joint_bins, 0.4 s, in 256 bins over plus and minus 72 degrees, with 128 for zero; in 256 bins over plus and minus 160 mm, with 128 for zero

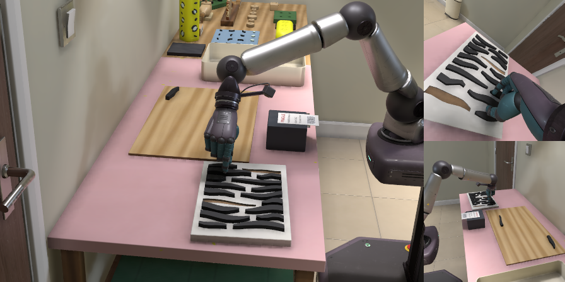R joints -35 40 -14 70 48 60 -80, 548 367 49, -1 0 -100, 8 100 0, 18, tips 15 24 124, 15 70 125, 7 44 70, -10 40 62, -22 40 55. Torso joints 468. Base. Camera 428 1778 774, 10 -90 -42, -99 -12 2

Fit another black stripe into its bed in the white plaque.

93 121 97 147 116 92 199 48 128 128 128 128 128 128 128 128 130 128 128 130 128 127 130 128 128 128 128
